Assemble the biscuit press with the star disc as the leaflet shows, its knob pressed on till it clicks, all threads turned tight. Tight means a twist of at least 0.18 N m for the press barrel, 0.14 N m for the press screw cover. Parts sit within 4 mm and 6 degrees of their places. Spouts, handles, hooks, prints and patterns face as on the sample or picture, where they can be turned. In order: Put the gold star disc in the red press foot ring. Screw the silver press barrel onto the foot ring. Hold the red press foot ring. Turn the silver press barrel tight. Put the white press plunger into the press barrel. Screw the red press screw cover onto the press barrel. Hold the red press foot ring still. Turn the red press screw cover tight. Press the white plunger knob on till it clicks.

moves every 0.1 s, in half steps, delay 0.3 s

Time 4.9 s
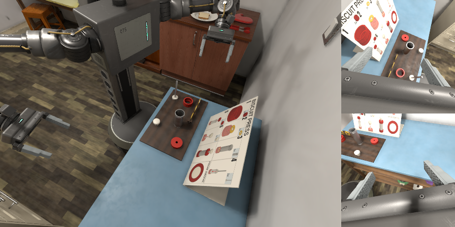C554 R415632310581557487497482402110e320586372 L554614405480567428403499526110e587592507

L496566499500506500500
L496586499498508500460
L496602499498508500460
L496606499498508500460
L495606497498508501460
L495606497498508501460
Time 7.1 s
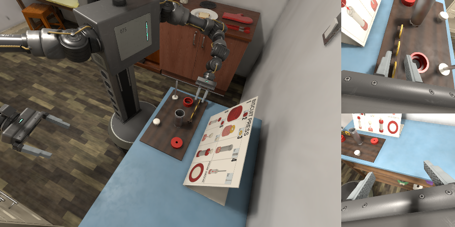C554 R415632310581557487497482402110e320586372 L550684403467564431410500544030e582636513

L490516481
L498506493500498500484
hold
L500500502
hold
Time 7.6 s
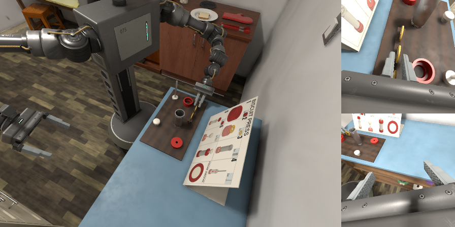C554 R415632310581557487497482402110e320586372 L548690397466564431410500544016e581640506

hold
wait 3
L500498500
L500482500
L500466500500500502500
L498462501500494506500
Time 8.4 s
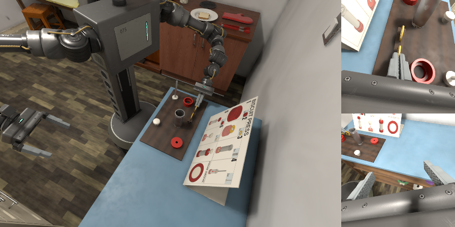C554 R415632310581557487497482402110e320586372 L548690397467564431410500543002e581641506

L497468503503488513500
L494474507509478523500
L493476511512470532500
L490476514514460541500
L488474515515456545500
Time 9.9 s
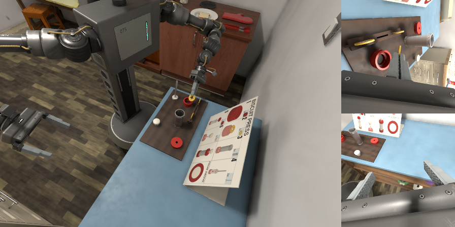C554 R415632310581557487497482402110e320586372 L540676407475560424443428461002e580638517

L491512510510476525500
L494508507506484518500
L497504503
hold
L500500500500500500500
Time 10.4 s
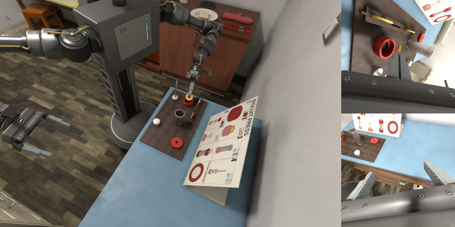C554 R415632310581557487497482402110e320586372 L537680411479562424481421441002e579641520

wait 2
L500514500
L500528500
L500536498
L501534496
L500526492
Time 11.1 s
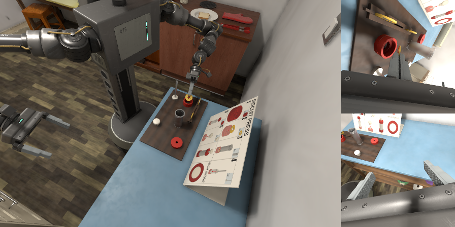C554 R415632310581557487497482402110e320586372 L536682411479562424484421440002e578642521

L498518491500498500500
L498508493
hold
hold
hold
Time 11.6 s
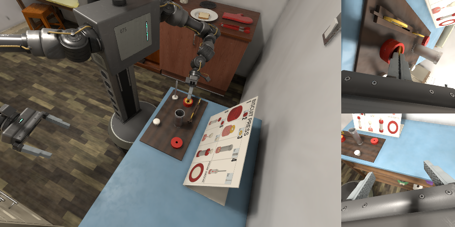C554 R415632310581557487497482402110e320586372 L536688410480562424484421440002e576647521

L500500500500500500510
L500500500500500500507
hold
hold
hold
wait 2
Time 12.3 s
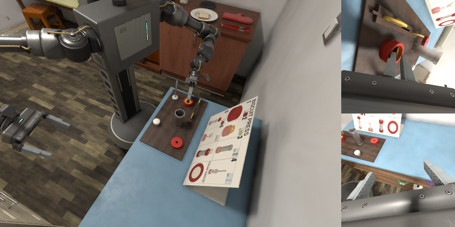C554 R414632310581557487497482402110e320586372 L536688409480562424484421441011e575647520

hold
R510502502500498502500 L501494504
R525506506499494506500 L504484516
R550512515495488511500 L507470522
R577518522494484517500 L507456522500502498500
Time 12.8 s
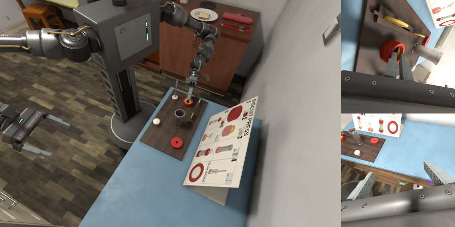C554 R415632310581557487497482402110e320586372 L536689410480562424484421440008e575648521

R596522527493478521500 L504456516500504494500
R605524527492476523500 L504474509498506485500
R607526527492476525500 L501494504494508474500
R604526531490476524500 L497506503491512463500
R603526535490476522500 L495512505490518452500
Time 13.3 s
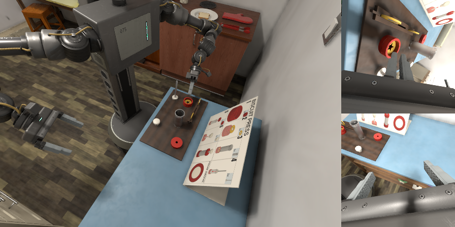C554 R428635314576564493509479403110e326585359 L537681414480562424482422441008e578642524

R601526540492476523500 L496516507490520444500
R596528545492478523500e672598375 L496516507489522439540e477538517
R593528549492476525500e679556399 L496516507487520439540e464550528
R591526556490476524500e668498425 L494514507487522439540e448564540
R586526561490476524500e656462447 L494514509487522437540e427580550
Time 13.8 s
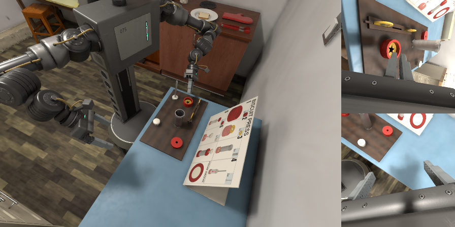C554 R453641322563578502533476409110e351601327 L537682415492562422450429450008e576645524

R585528565490476524500e654446461 L494512509486522434540e407590557
R581532564492476525500e657446476 L494514507485522436530e392592559
R583530564492476525500e657442491 L497512505488520441500e391578555
R583530564492476523500e657436507 L497510505490516450500e402560543
R583530564492476523464e655430523 L497506505491512461500e424542530
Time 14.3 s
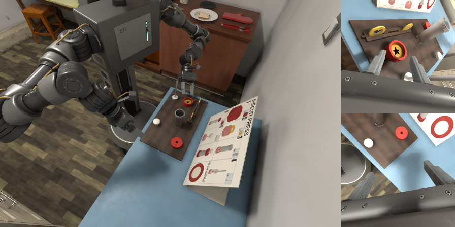C554 R475648336545589506556478420110e391603310 L535686417508553416413462468062e562661533

R583530564492478523500e653428539 L497504503493508471500
R583528563490478522500e651426555 L500502502494506482500
R583528563490476522500e649428571
R583528563492476523500e643432586
R582528560492476523500e636448597
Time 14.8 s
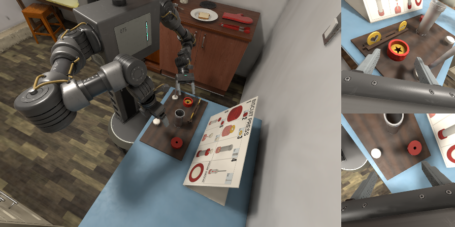C554 R496656352524597506574486434093e430587313 L534688418515543411402497482078e541674543

R573524554493478519500e619474592
R556518541494484515500
R534512527496490509500
hold
R503502503
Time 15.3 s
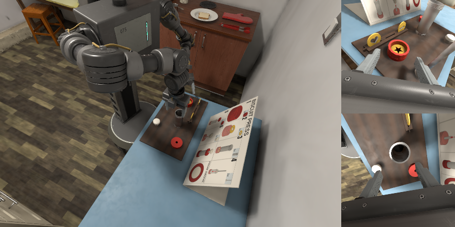C554 R516663367504600502587497451074e464573334 L534688418515541410401500483078e540675544

hold
hold
R500510500
R500524500
R499538498
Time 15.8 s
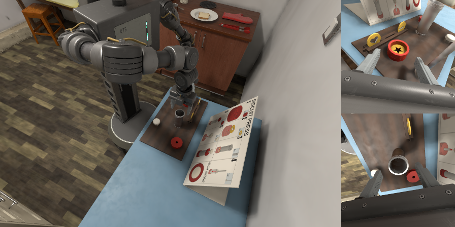C554 R520664370500600500589500455074e471574340 L534688418515541410401500483078e540675544

R499542498
R500540498
R500532500
R500518500
hold
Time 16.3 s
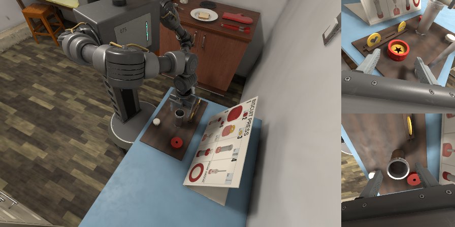C554 R520671370500600500589500455074e473578339 L534688418515541410401500483078e540675544

hold
R500500500502500500460
R500500500502500500460
R500500500500500500460
R500498500500500500460
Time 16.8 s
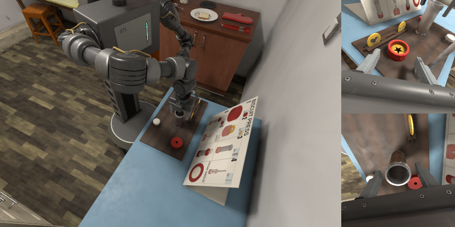C554 R520675370500600500589500455074e473581339 L534688418515541410401500483078e540675544

R500498500500500500490
R500498500500500500490
R500496500500500500490
R500484502
R502468507500496500500
R510454525500488500500
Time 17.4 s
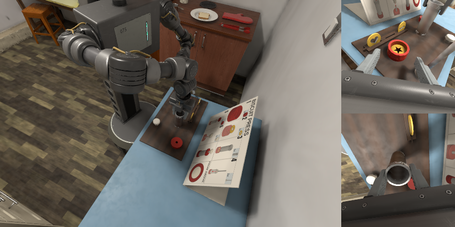C554 R520675370500600500589500455050e473581339 L534688418515541410401500483078e540675544

R521446549500478500500
R531446574500470500500
R536454586500466500500 L500500498
R540472595500464500500 L502506486
R541490597500464500500 L503512472
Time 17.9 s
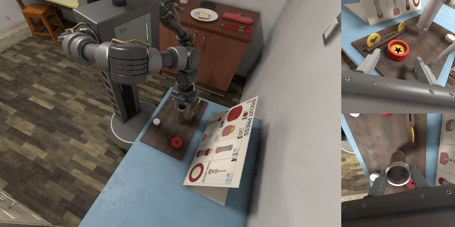C554 R523666376500600500593500464050e475576343 L534688418515541410401500483078e540675544

R541510599500464500500 L505520458
R539520590500466498500 L507522450
R529522571500472498500 L506520452
R521516549500482498500 L504516462
R510508525500490500500 L502510478
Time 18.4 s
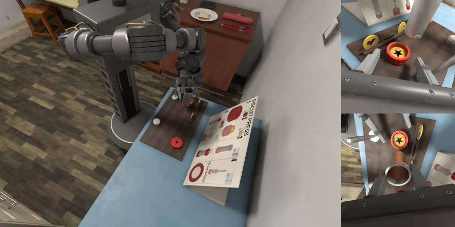C554 R532662399499600500600501494050e486572361 L535691412515541410401500483078e539678539

hold
hold
hold
hold
hold
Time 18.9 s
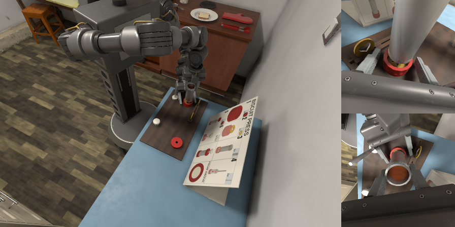C554 R536665408500600500600500506050e492574371 L536694405515541410401500483078e539682531

R500500500
R500504500
R500510500
R500512500
R500512500
R500510500
R500508500
R500508500
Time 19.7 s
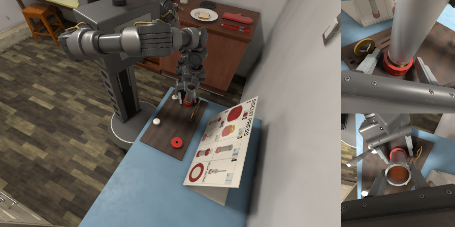C554 R536667408500600500600500506050e492575371 L536694406515541410401500483078e539681531

R500508500
R500510500
hold
hold
L498500500500500500460
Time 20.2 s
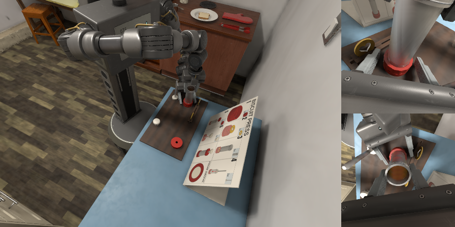C554 R536669408500600500600500506050e492577371 L536694406515541410401500483078e539681531

R500502500 L500500498500500500460
L500500498500500500460
hold
L500500500500500500460
L498500500500500500490
R500502500500502500500 L498500500500500500490
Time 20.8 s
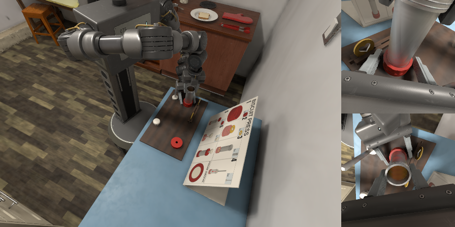C554 R536670408500600500600500506050e493577371 L536694405515541410401500483064e539682531

R500502500500532500500 L498500501500500500490
R500502500500578500500
R500502500500612500500
R500502500500622498500e500508494
R502502500500624498500
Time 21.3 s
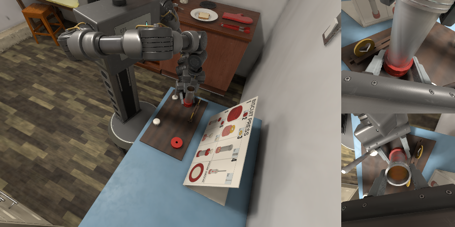C554 R536670408500600500600500493050e493578371 L536694405515541410401500483056e539682531

R502502500500622498500e500500500
R502502499500624500500e502506500
R500502498500624500500e501496504
R500502498498622500500e501500502
R500504498498624500500e501498504
